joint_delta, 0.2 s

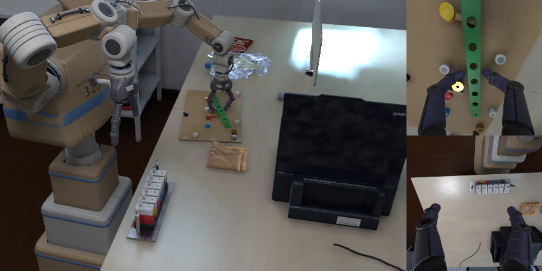R joints 153 36 -113 125 -75 49 86, 280 -246 386, 0 0 -100, 0 100 0, 126, tips 0 -74 146, 0 74 147. L joints 85 56 -119 67 -59 7 -48, 375 533 24, -2 4 -100, 89 46 0, 33, tips 0 24 146, 0 -26 146. Torso joints 502. Base. Camera 744 -1293 1094, -20 81 -55, 97 25 2

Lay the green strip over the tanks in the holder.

R500499500499500500499500t500500500i500500500 L498498500498503500500497t500498500i500503500 B500500500
